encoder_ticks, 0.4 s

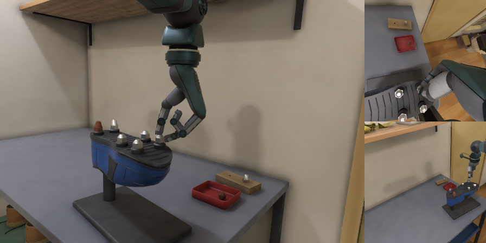R joints -30 11 90 79 69, 439 262 214, -47 38 -80, 62 -50 -60, 0, tips 15 37 124, 16 58 125, 7 44 68. Torso joints 468. Base. Camera 209 -186 328, 51 84 -17, 86 -51 4
1706,2172,3069,2949,2831,0,15,37,124,16,58,125,7,44,68,468,0,0,2048

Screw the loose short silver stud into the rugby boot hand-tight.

1679,2107,3152,2934,3419,0,16,41,123,17,54,124,7,44,69,468,0,0,2048
